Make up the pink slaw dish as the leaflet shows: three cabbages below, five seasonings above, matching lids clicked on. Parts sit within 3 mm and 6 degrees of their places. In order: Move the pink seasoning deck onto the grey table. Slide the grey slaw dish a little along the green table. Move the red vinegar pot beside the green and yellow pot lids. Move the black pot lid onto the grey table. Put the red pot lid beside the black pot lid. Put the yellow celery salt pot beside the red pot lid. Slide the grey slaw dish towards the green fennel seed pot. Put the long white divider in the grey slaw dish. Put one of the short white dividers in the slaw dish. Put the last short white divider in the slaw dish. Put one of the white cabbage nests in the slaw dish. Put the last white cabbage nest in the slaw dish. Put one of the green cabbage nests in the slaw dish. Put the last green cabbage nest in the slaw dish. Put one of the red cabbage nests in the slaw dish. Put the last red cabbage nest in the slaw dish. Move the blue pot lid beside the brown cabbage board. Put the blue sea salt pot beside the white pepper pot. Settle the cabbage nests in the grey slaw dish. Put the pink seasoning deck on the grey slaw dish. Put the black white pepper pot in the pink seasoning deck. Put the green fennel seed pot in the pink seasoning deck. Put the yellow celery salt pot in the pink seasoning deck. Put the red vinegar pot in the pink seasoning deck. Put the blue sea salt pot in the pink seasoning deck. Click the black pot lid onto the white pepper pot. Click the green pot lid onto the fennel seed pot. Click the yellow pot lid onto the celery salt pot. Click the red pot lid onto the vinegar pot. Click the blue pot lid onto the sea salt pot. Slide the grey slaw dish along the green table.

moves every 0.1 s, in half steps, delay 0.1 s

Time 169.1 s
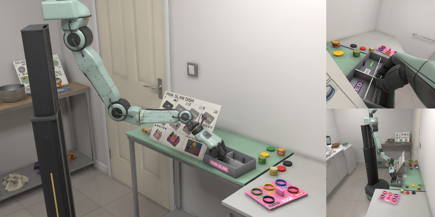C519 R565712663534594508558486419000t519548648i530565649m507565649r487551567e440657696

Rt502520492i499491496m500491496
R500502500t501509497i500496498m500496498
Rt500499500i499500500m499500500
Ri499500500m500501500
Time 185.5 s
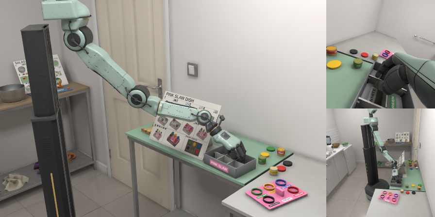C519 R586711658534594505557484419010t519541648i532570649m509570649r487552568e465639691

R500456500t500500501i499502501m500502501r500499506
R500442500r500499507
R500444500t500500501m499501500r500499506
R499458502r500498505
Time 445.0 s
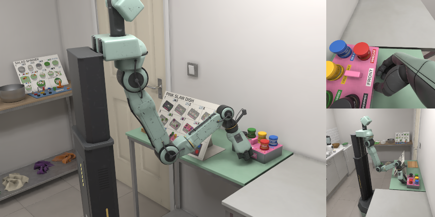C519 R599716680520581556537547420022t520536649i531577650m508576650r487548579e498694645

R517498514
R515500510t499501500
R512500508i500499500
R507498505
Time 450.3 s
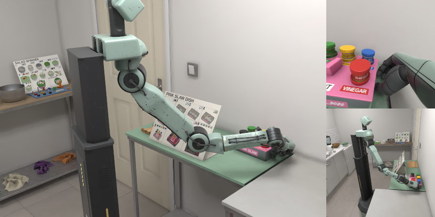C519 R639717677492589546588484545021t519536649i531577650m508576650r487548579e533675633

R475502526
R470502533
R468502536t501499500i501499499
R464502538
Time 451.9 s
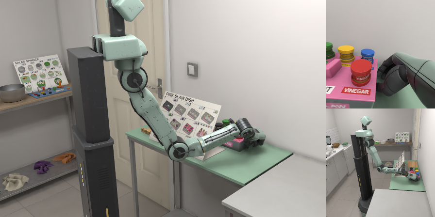C519 R611717707492589546588484545020t518537648i530575650m508576650r487548579e510689644

R481500521
R486500517t504499501
R488500514t504498501i501501500
R493500510
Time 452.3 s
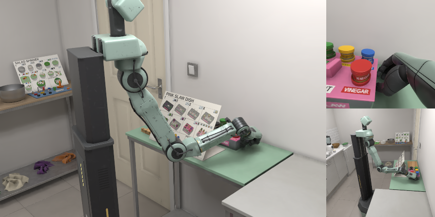C519 R608717711492589546588484545020t518537649i530576650m508576650r487548579e507691645

R494500508t504498500
Rt504498500
hold
Rt505499501
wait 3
R507494493t505497500i500502500m500501500
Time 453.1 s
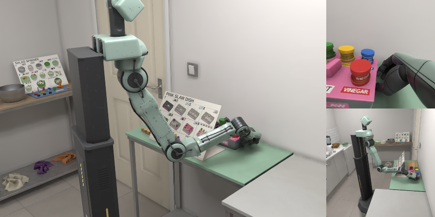C519 R607717712492589546588484545021t519536649i531576650m508576650r487548579e507691645

R517484482500500500500t505493500i499506500m500505500
R524472473496502499500t501490500i500508500m500508500
R527464465493502500500t497490500i500510500m500510500
R528448459487500498500t496490500i500510500m500511500
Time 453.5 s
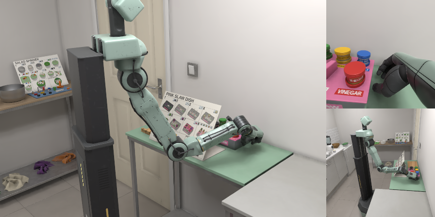C519 R610714708492589545588485545032t523530649i531582650m508581650r487548579e509689645

R527432453481500499500t497490500i500511500m500511500
R527426453479502498500t498490500i500511500m500511500
R525430456479502498500t499489500i500511500m500511500
R518446466484500499500t500489500i500511500m500511500
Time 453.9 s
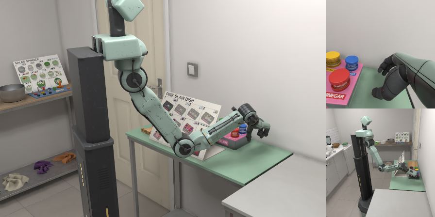C519 R616700698494594534588489546059t520518649i531595650m508595650r487548579e518685645

R513464477488500499500i500507500
R508482488493500500500
hold
hold
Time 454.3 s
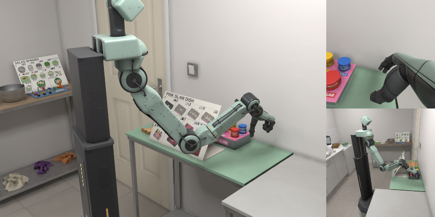C519 R620692692495597525588493546079t520507649i531605650m508605650r487548579e524681645

hold
hold
hold
R499500502
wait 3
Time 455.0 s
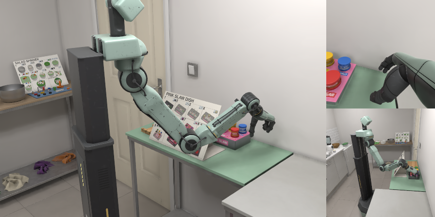C519 R619692692495597525588493547080t520507649i531605650m508606650r487548579e524681645

hold
hold
R501500498
hold
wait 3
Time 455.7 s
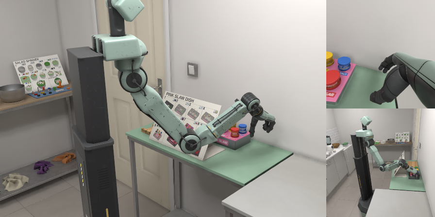C519 R620692692495597525588493547080t520507649i531605650m508606650r487548579e524681645

hold
hold
hold
hold
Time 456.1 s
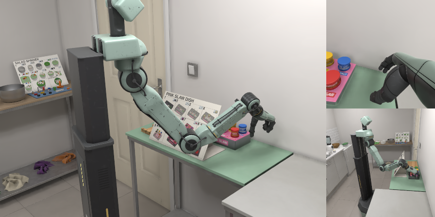C519 R620692692495597525588493547080t520507649i531605650m508606650r487548579e524681645

hold
hold
hold
hold
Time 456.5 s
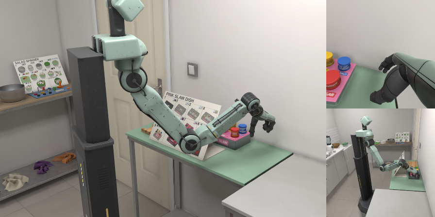C519 R620692692495597525588493547080t520507649i531605650m508606650r487548579e524681645

done
